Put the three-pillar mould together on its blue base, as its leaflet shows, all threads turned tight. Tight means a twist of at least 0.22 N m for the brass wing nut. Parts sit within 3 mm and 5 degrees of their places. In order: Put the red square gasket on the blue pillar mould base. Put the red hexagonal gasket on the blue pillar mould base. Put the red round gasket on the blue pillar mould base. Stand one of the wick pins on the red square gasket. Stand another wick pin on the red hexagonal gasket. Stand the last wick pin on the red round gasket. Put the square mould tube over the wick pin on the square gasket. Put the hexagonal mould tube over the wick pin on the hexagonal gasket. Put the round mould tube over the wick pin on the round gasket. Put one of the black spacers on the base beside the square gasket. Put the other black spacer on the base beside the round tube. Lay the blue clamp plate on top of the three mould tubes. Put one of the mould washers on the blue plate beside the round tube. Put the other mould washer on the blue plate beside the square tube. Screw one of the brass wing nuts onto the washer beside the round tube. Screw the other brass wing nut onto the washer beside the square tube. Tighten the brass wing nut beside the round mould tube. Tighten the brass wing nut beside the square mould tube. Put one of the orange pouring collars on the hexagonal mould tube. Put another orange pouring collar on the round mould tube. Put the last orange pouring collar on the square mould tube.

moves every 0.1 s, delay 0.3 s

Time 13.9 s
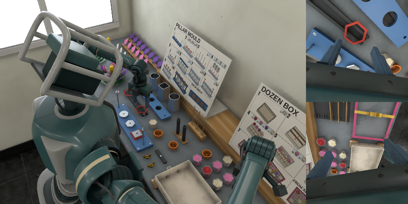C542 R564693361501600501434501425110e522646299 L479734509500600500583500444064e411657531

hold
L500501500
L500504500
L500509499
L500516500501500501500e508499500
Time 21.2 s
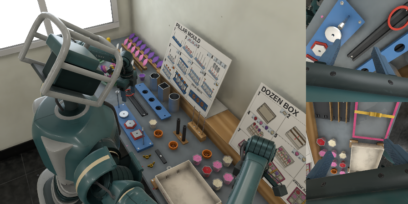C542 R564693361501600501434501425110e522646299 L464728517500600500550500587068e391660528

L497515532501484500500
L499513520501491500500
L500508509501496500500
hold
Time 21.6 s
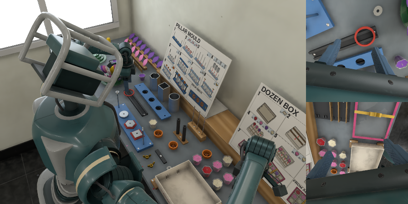C542 R564693361501600501434501425110e522646299 L460731543499600500508500600068e389661527

hold
hold
L500504500
L500509500
L499517501
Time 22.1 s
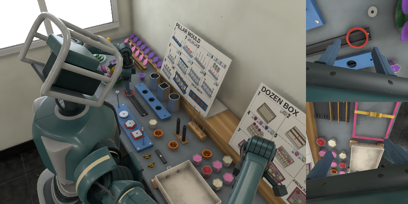C542 R564693361501600501434501425110e522646299 L460734546499600500503500600068e390662528

L499521501
L500521500
L501517500
L500512500
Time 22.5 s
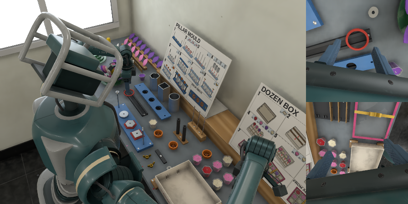C542 R564693361501600501434501425110e522646299 L460738546499600500503500600068e391662528

L500507500
L500503500
L500501500
hold
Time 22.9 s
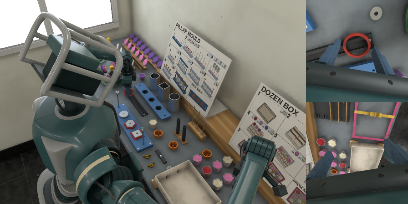C542 R564693361501600501434501425110e522646299 L460745547499600500503500600068e393663528

L500500500501500500460
L500500500500500500460
L500500500500500500460
L500500500500500500460
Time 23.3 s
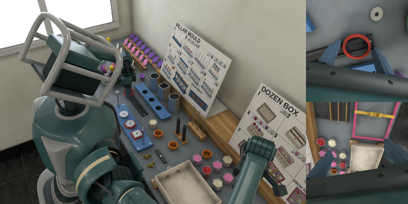C542 R564693361501600501434501425110e522646299 L460746547499600501503499600068e393663529

L500500500500500500490
L500500500500500500490
L500500500500500500490e500497500
Le500497500
hold
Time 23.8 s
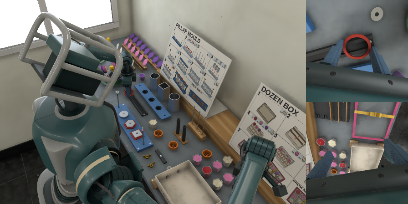C542 R564693361501600501434501425110e522646299 L460746546499600501503499600058e393663529

hold
hold
hold
hold
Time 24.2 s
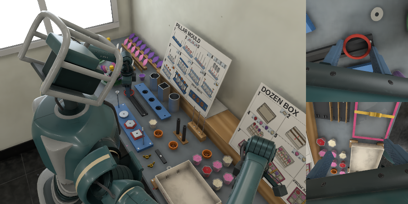C542 R564693361501600501434501425110e522646299 L460746546499600501503499600058e393663529

L500493500
L500484499500501500500
L500470493500505499500
L499458485500510500500
L499448473500518500500
L498444461500525501500
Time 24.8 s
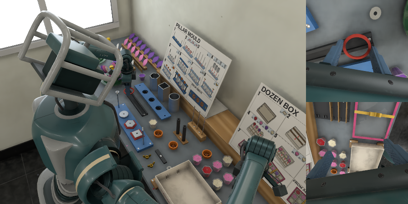C542 R564693361501600501434501425110e522646299 L460741546499600501504499600058e392662528

L497444449500533501500
L497449443499538501500
L497466442499538501500
L497487444499537501500
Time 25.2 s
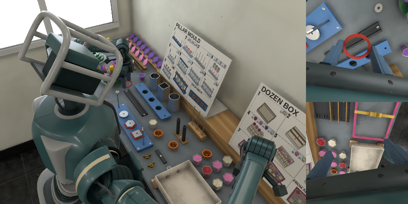C542 R564693361501600501434501425110e522646299 L460719533500600502533498594058e385661526

L497513454499531501500
L498533465499523501500
L499544478499514500500
L500545489499507500500
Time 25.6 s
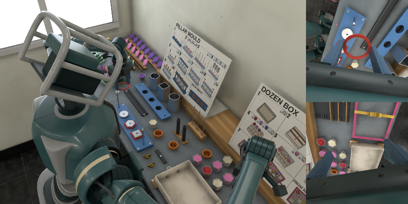C542 R564693361501600501434501425110e522646299 L458707509500600501577499563058e385660526

Re499500500 L500543496e506502502
L500538499500501500500
L501527500
L500518499
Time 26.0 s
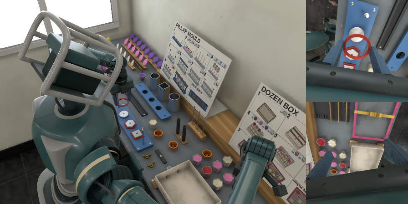C542 R564693361501600501434501425110e522646299 L458726501499600500588501548058e388661527

L500508500
hold
hold
hold
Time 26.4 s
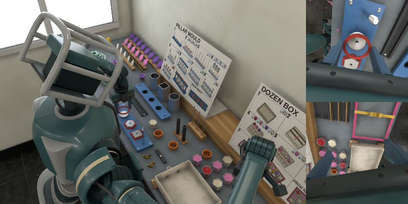C542 R564693361501600501434501425110e521646299 L458736501499600500588501548058e391662528

L500504500500500499500
L500509501
L499511501
L499510500
L500508500
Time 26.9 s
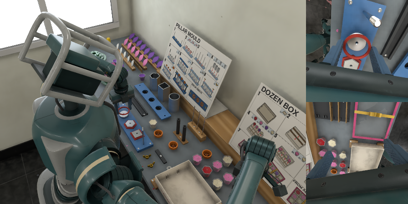C542 R564693361501600501434501425110e521646299 L458737501500600501588500548058e391662528

L500507500
L500507500
L500507500500500499500
L500506500
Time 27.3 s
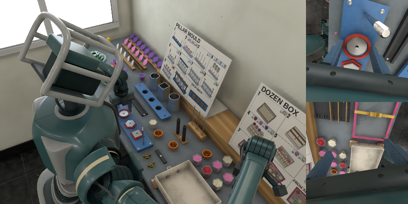C542 R564693361501600501434501425110e521646299 L458742501500600501588500548058e392663528

L500505500
hold
hold
L500501500500500500510
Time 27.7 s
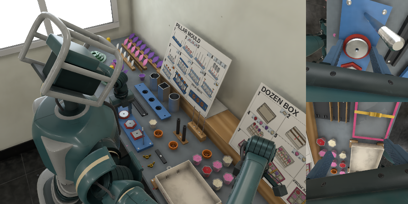C542 R564693361501600501434501425110e521646299 L458744501501600500588499548058e392663528

L500501500500500500508
hold
hold
hold
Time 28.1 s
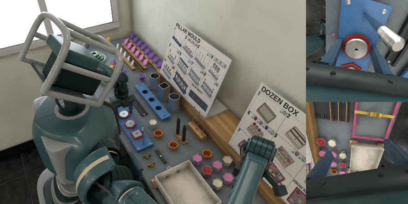C542 R564693361501600501434501425110e521646299 L458745501501600501588499547067e393663528

hold
L499494500
L500485500
L506470498
L512457495500499500494
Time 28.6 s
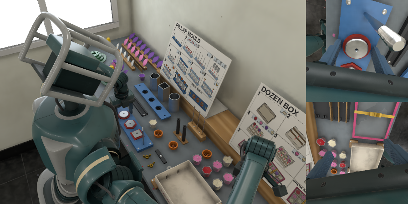C542 R564693361501600501434501425110e521646299 L458745501500600500588500547066e393663528

L524448491500498500500e522482505
L537444486500497501488e541473509
L551443482500496501500e561465506
L560444478500495501493e570463500
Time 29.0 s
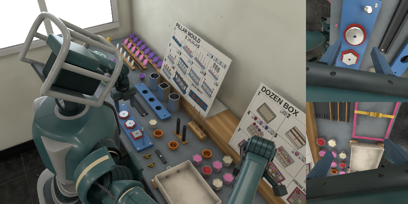C542 R564693361501600501434501425110e521646299 L461730500501600500587499549061e392662528

L564452475500494500500e572464491
L565462474500495500492e569470484
L565476475500495500500e566479479
L565489476500495499493e563488474
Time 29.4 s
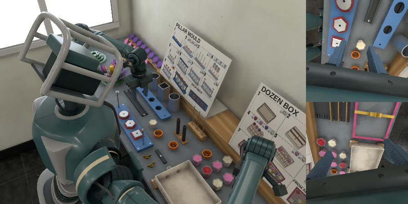C542 R564693361501600501434501425110e521646299 L484706492500600501584500554046e415648530

L566497476500495499500e561494470
L566501476500495499493e559499465
L566506476500495499500
L564512477500495499494
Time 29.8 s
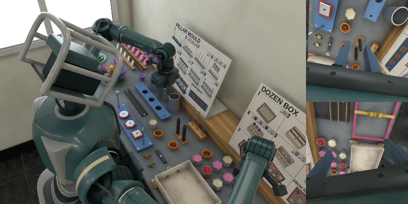C542 R564693361501600501434501425110e521646299 L508697482499600501580500560031e444638521

L557521480500495499500
L546528484500496499500
L532526490
L520518495501499499500
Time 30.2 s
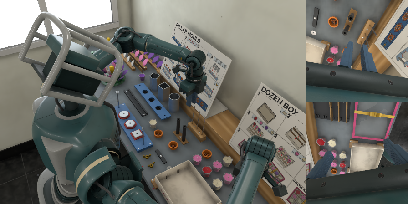C542 R564693361501600501434501425110e521646299 L539700470499600500575501566018e469640504

L510509499501499499500
hold
hold
hold
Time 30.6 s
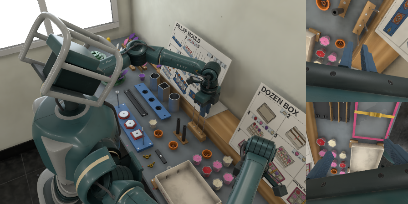C542 R564693361501600501434501425110e521646299 L551709465499600501573500569018e480648491

hold
hold
L500501501
hold
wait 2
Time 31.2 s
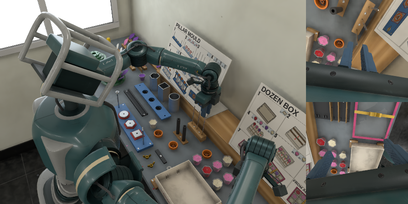C542 R564693361501600501434501425110e521646299 L551710466500600501572500569018e481648490

L499503500
L498507500
L498511500
L499514500
L500517500
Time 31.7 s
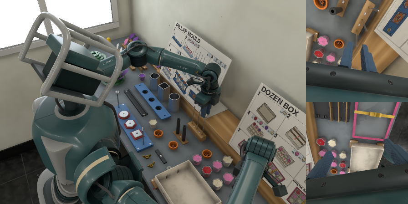C542 R564693361501600501434501425110e521646299 L551711466500600501573500569018e480649491

L500519500
L500519500
L500518500
L500514500
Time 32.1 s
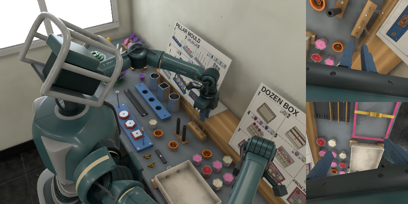C542 R564693361501600501434501425110e521646299 L550717466500600501573500569018e481651491

L500510499
hold
L500501500
L500500500500500499482
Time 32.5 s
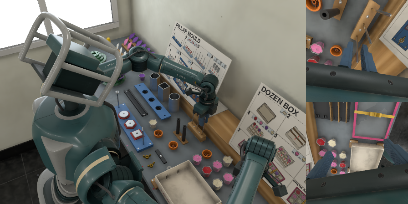C542 R564693361501600501434501425110e521646299 L550724466499600501573500569018e481655491

hold
L500499501500500500500
hold
L500500500
